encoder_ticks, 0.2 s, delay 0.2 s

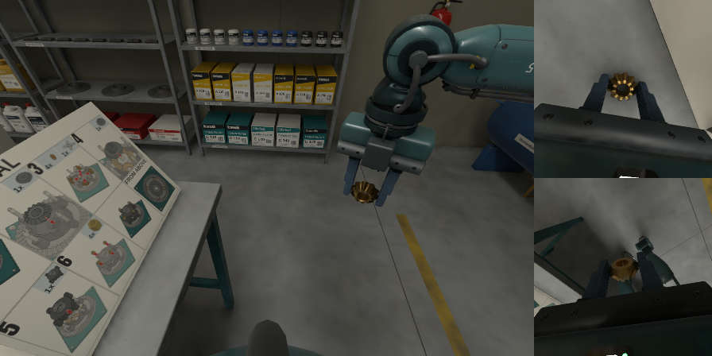R joints 114 44 -99 113 -71 91 -82, 398 -160 209, 0 0 -100, -50 -87 0, 42. L joints 99 74 -121 69 -67 62 121, 465 539 15, 16 -17 -97, -74 -68 0, 42. Torso joints 357. Base. Camera 114 0 475, 77 0 -64, 0 -100 0
3347,2549,924,3337,1238,3083,1115,42,3174,2887,667,2838,1288,2757,3422,42,357,0,0,2048

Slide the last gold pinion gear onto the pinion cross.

3348,2549,925,3337,1238,3084,1115,32,3174,2886,667,2838,1288,2757,3421,33,357,0,0,2048
